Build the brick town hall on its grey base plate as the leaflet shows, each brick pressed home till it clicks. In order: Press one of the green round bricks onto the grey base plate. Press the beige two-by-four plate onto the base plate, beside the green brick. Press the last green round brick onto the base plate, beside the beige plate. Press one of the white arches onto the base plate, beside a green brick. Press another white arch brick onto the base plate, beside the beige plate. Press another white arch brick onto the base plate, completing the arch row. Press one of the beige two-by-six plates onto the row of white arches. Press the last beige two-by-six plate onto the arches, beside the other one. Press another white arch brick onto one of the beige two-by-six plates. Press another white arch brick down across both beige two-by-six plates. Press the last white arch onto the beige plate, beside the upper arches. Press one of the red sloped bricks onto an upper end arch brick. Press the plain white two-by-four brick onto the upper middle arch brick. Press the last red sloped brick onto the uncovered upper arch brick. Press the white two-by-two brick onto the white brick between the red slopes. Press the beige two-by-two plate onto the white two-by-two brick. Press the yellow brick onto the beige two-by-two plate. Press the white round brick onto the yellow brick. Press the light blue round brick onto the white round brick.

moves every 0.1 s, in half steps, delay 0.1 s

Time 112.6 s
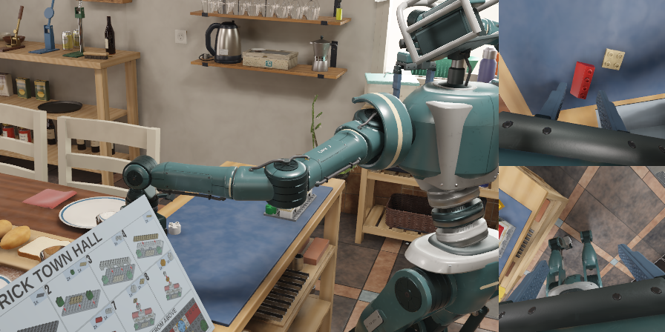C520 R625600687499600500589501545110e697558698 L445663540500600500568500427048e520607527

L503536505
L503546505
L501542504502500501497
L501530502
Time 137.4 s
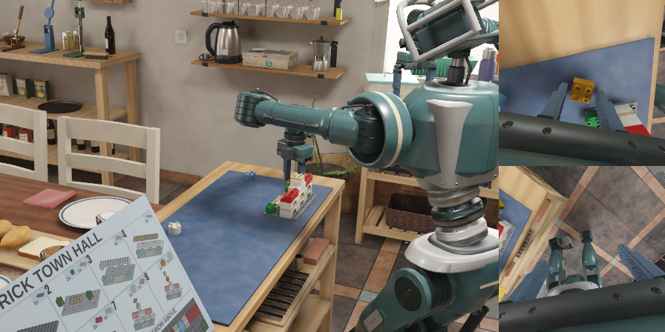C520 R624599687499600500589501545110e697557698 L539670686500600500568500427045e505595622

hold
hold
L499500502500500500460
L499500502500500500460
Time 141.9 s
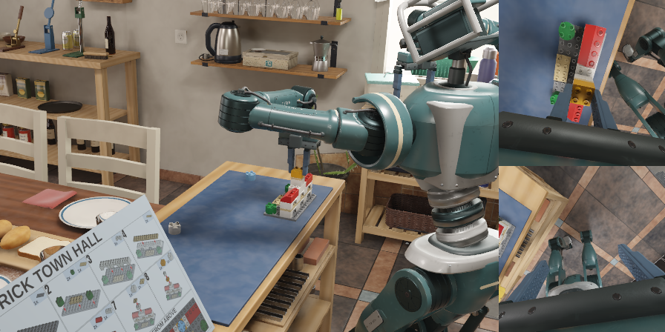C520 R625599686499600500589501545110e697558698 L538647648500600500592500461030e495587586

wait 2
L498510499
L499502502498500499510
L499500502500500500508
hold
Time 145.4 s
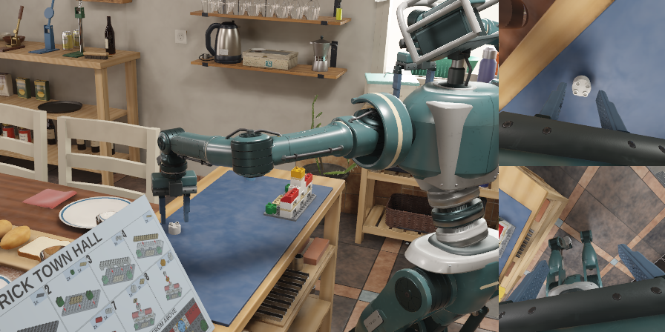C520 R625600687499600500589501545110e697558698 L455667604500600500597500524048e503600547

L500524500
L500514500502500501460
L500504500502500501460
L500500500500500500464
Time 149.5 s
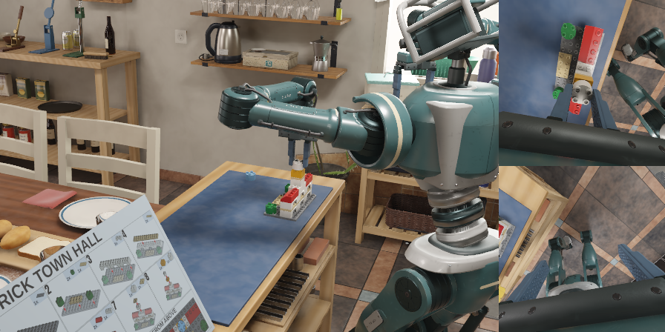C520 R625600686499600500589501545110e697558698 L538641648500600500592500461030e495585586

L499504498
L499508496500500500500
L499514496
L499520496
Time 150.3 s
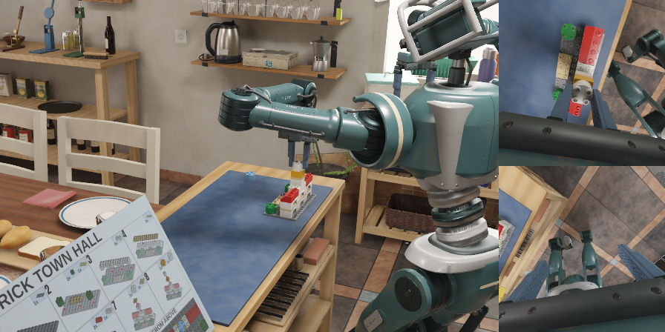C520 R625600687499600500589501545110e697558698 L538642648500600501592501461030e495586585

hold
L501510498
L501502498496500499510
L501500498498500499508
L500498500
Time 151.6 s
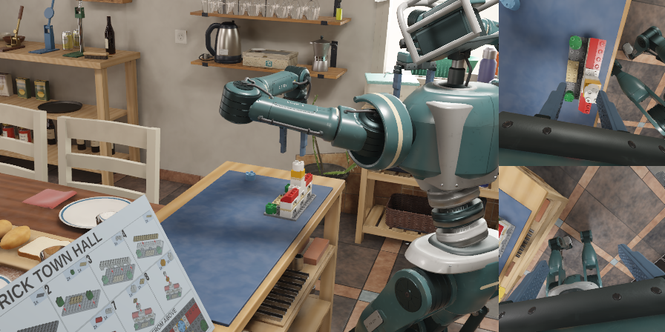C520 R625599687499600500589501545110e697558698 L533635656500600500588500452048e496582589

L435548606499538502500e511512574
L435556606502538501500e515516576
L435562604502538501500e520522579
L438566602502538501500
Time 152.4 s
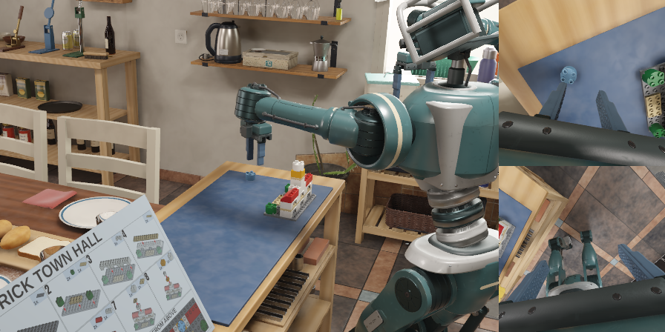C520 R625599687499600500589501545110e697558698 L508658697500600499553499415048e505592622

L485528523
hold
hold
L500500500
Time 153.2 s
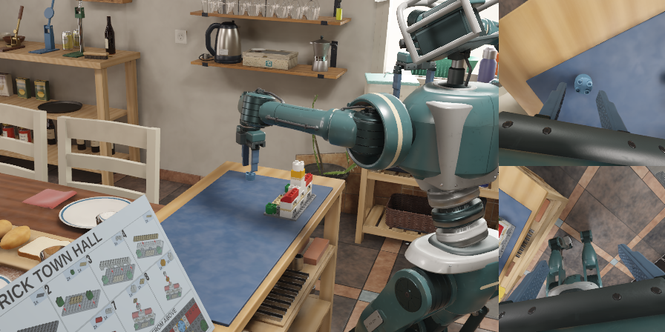C520 R625600687499600500589501545110e697558698 L505665702500600500548500412048e508597628

L502530499502500501497
L500524500
L500514500500500500460
L500506500500500500460
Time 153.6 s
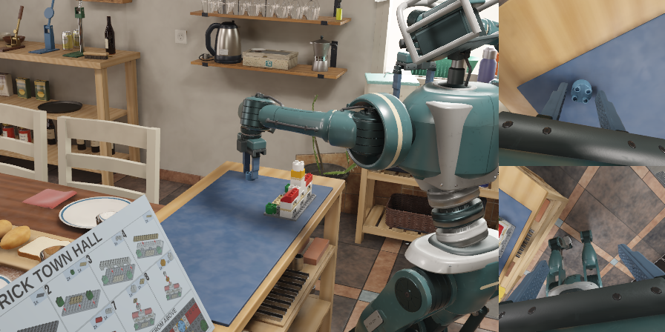C520 R625600687499600500589501545110e697558698 L506670701500600500548500412041e508599628

L500502500500500500464
hold
L500496500
L500480500
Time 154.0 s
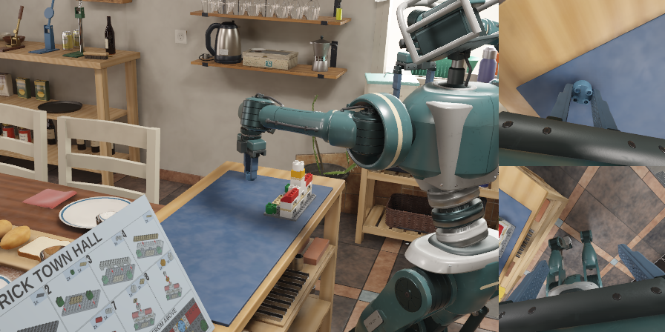C520 R625600687499600500589501545110e697558698 L506670701500600500548500412030e508600628

L504458495
L516442474500490500500
L533436447500480500500
L547430422498472499500e464450426
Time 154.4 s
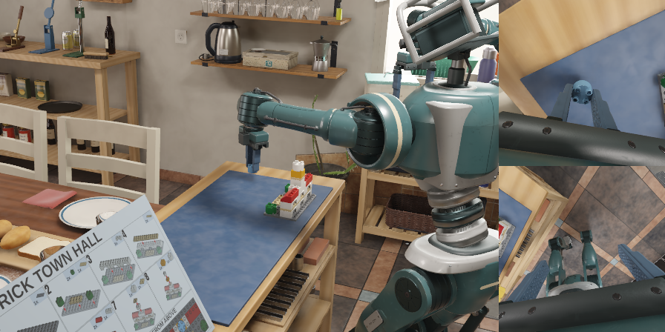C520 R625600687499600500589501545110e697558698 L508662698500600501552501414030e506596625

L555426408498468499500
L559426401499464498500
L562430400499464498500
L562432398499464498500
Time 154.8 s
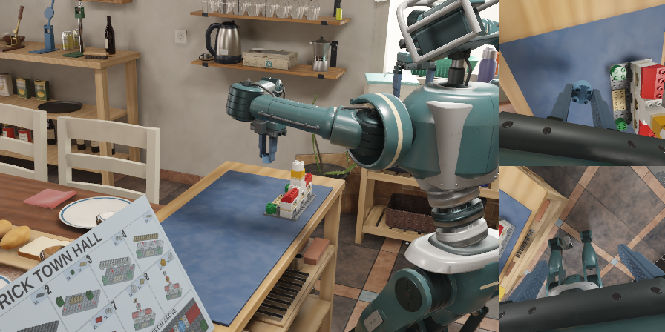C520 R625600687499600500589501545110e697558698 L519647679499600501570501429030e499587609

L563436396498462499500
L563444394498462499500e492476429
L562456398496464499500
L550482419497470497500
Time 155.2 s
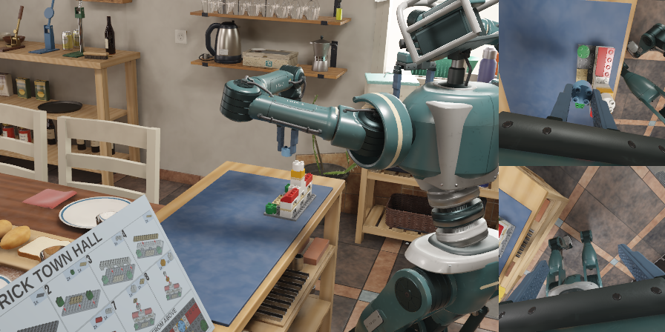C520 R625600687499600500589501545110e697558698 L532634658499600501586502449030e496582593

L534504443497478497500
L517510472
hold
L502502501500500500500
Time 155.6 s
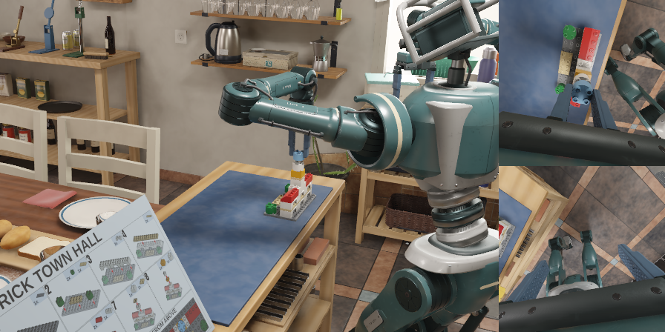C520 R625600687499600500589501545110e697558698 L538634648500600500592500461030e496582585

L500500500
hold
L500500500
L499506502
L498512501
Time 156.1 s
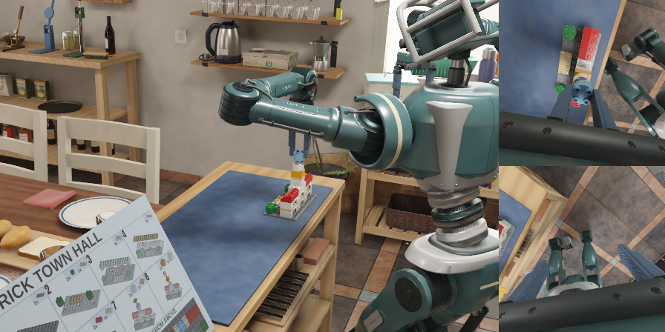C520 R625600687499600500589501545110e697558698 L538634648500600500592500461030e496582585

L498512501
L499508502
L501504502
L501502502
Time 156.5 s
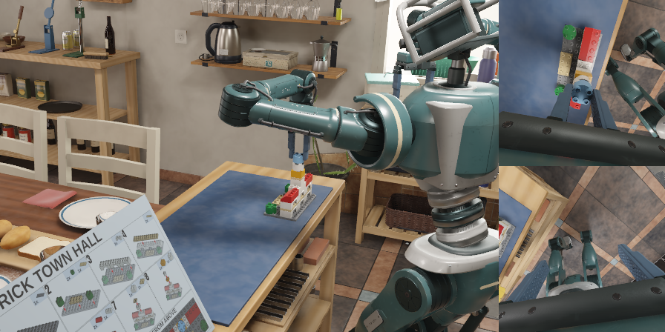C520 R625600687499600500589501545110e697558698 L538636648500600500592500461030e496583586

L498502501
L496502501
L497502497
L499502496
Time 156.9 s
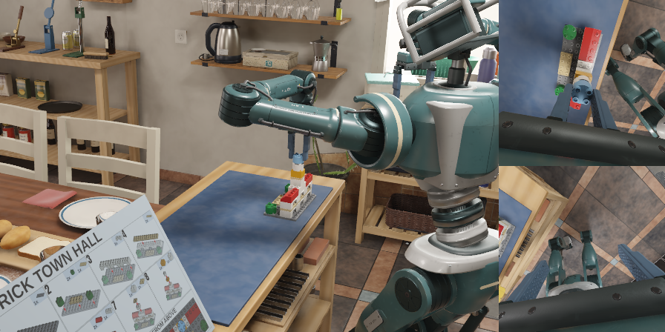C520 R625600687499600500589501545110e697558698 L537636648500600500592500461030e496583585

L504502495
L505502497
L504502501
L499504502
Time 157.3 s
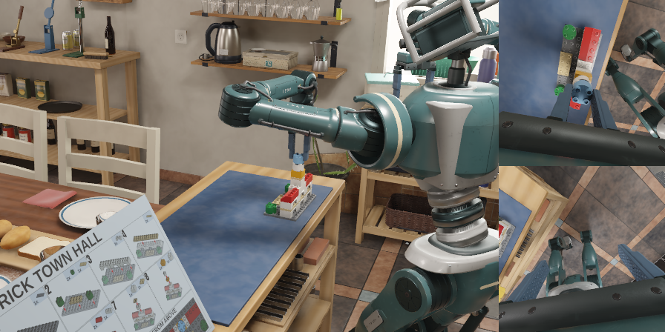C520 R625600687499600500589501545110e697558698 L538636648500600501592500461030e496583585

L498508499
L497514497
L497520497
L499522496
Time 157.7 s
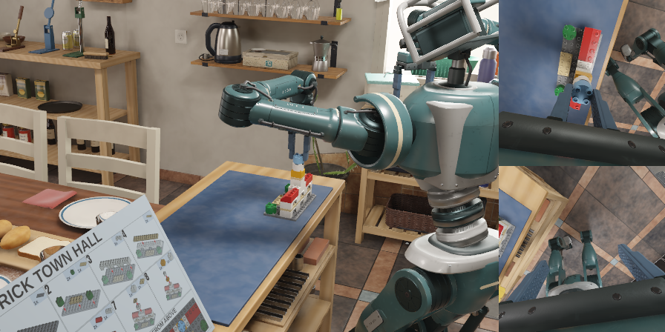C520 R625599687499600500589501545110e697558698 L538637648500600501592500461030e496583585

L499520496
hold
hold
L499510498
L500502500498500499510
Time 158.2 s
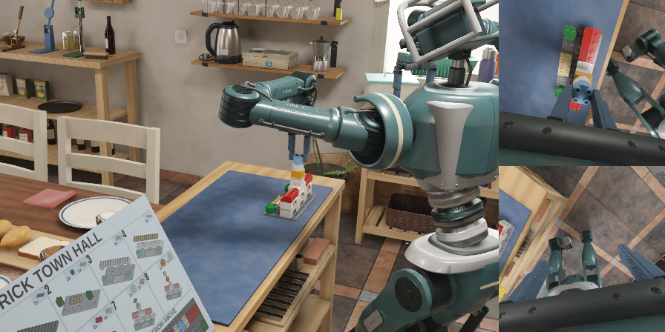C520 R625600686499600500589501545110e697558698 L538637648500600501592501461030e495584585

L500500500498500499508
hold
hold
L500496500
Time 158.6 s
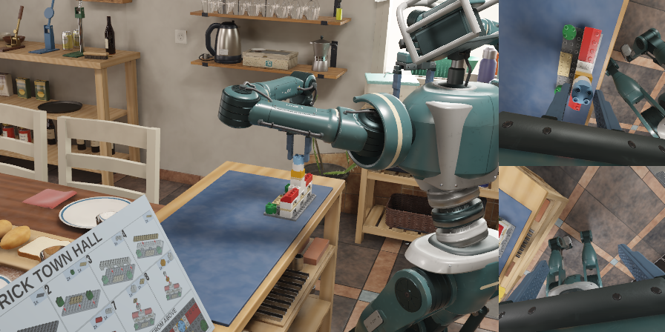C520 R625600687499600500589501545110e697558698 L538637648500600500592500461038e495584585

L500478500
L497456497500500500507
L489444482
L478442462500498500516
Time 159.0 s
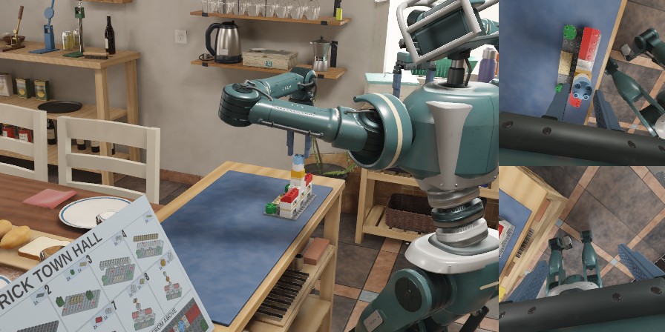C520 R625599687499600500589501545110e697558698 L538633648500600500592500461039e496582585

L468442440
L463444430499500502506
L466456440
L475470457
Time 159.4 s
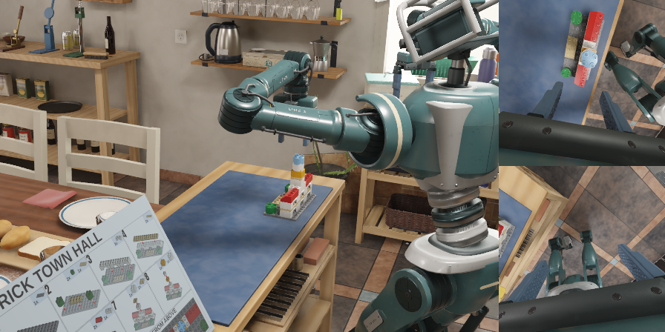C520 R625599687499600500589501545110e697558698 L532621637500600501592501461060e496584572

L488486478498500499500
L496496493
hold
hold
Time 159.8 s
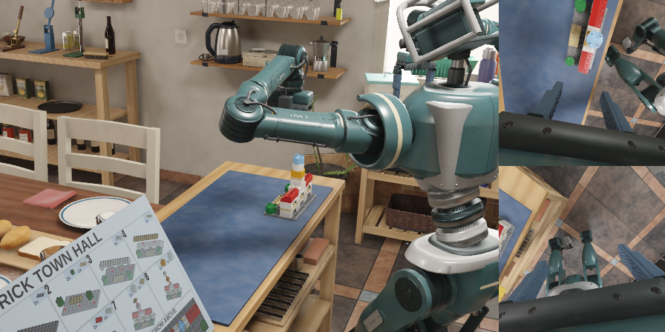C520 R625599687499600500589501545110e697558698 L528617631500600500592500461060e497586567

hold
L500500500
hold
hold
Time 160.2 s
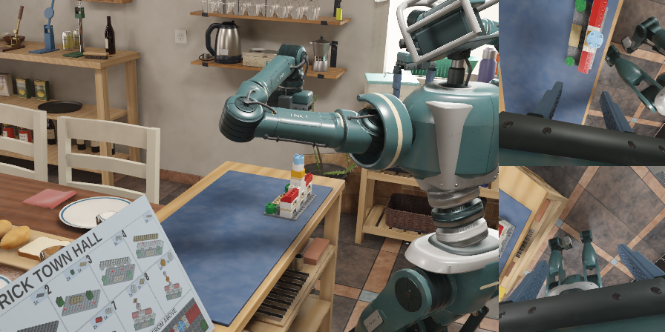C520 R625599687499600500589501545110e697558698 L528617631500600500592500461060e497586567

hold
hold
hold
hold
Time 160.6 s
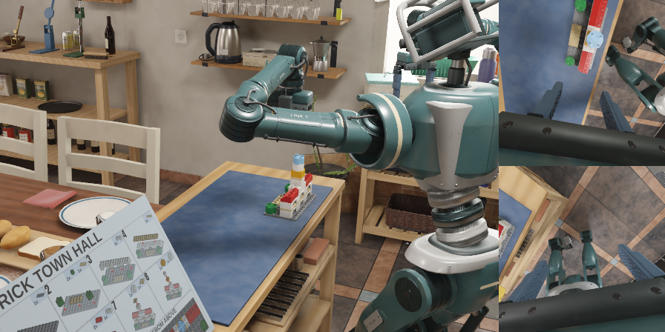C520 R625600687499600500589501545110e697558698 L528617631500600500592500461060e497586567

done
